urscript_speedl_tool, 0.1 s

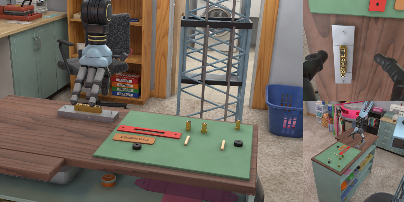R -170 464 1287, 0 100 -5, -25 -5 -97, 97, tips 0 -66 176, 30 124 157, 0 54 178, -30 125 157. Camera 1359, 1 35 94, 100 -3 0

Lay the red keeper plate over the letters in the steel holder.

speedl(in_tool([0.111, 0.039, -0.002, 0.00, 0.00, 0.00]), a=5)
rq_move(124)
set_thumb([0.000, 0.025, -0.001])
set_index([0.000, 0.000, 0.000])
set_middle([0.000, -0.043, -0.059])
set_ring([0.000, 0.000, 0.000])
